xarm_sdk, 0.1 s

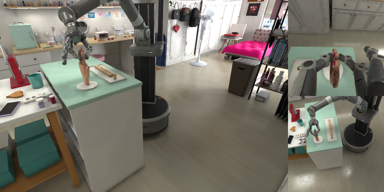R 744 -215 1015, 54 46 -71, 69 -73 5, 9, tips 0 -18 175, 30 94 176, 0 14 177, -30 95 176. Camera 1549 259 1238, -86 -15 -48, -16 99 -2
arm.set_servo_cartesian([743.6, -215.2, 1015.1, 176.2, -45.0, 46.0])
arm.set_gripper_position(51)
arm.move_thumb(0.0, -18.4, 174.9)
arm.move_index(30.3, 94.0, 176.5)
arm.move_middle(0.0, 14.1, 177.4)
arm.move_ring(-30.3, 94.6, 176.0)

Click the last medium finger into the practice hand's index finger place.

arm.set_servo_cartesian([743.9, -214.3, 1015.0, 176.3, -45.1, 46.0])
arm.set_gripper_position(53)
arm.move_thumb(0.0, -19.2, 174.7)
arm.move_index(30.3, 94.1, 176.4)
arm.move_middle(0.0, 15.1, 177.4)
arm.move_ring(-30.3, 94.2, 176.2)
